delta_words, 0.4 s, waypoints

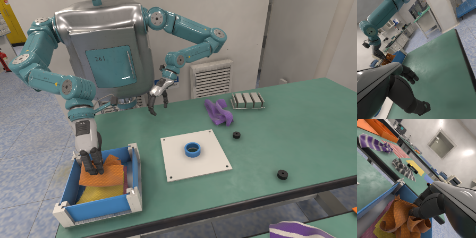R -246 399 361, 4 99 -15, 23 -16 -96, 0, tips 15 38 126, 19 53 126, 4 49 127. L -123 461 747, -5 100 -7, 63 9 77, 63, tips 15 -8 124, 21 -85 125, 4 -86 125. Base. Camera 503, -5 57 82, 100 8 0

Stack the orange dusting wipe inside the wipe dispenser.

R right 2 down 12 near 14 tipnear 1 cw 1 open 1t502525490i501484494m501491495 L up 1 open 1t500500501i500500501m500499500 B500501500
